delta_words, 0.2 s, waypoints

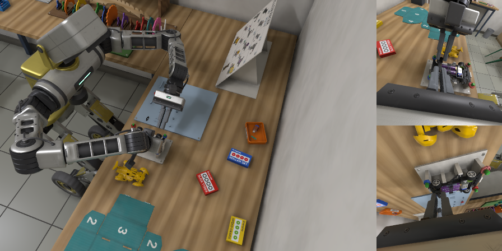R -78 947 594, 19 82 54, -94 0 33, 11. L -52 931 655, -28 54 -79, -94 0 33, 6. Base. Camera 1034, 4 82 58, 100 -5 0

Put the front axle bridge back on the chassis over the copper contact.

R down 2 close 11 L right 0 open 2 B500500500
